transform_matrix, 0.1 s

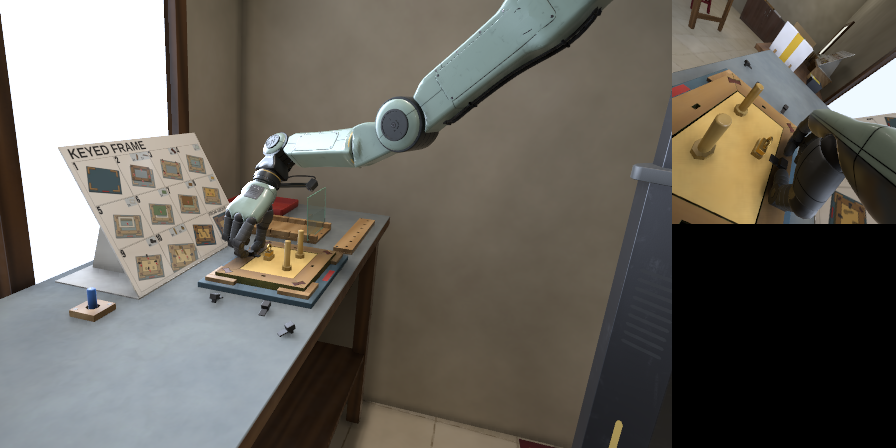R 569 390 16, 4 13 -99, -67 74 7, 13, tips 23 33 129, 23 79 130, 8 52 90, -13 48 79. Base. Camera -338 679 374, 84 -47 -28, -47 -88 7
matrix: -0.745 -0.666 0.037 0.569 -0.656 0.743 0.133 0.390 -0.116 0.075 -0.990 0.016; gripper: 0.013; thumb: 0.023 0.033 0.129; index: 0.023 0.079 0.130; middle: 0.008 0.052 0.090; ring: -0.013 0.048 0.079
base: 0.000 0.000 0.000

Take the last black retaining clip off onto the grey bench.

matrix: -0.746 -0.665 0.037 0.569 -0.656 0.743 0.133 0.390 -0.116 0.075 -0.990 0.016; gripper: 0.006; thumb: 0.022 0.038 0.129; index: 0.023 0.074 0.130; middle: 0.008 0.052 0.089; ring: -0.013 0.048 0.080
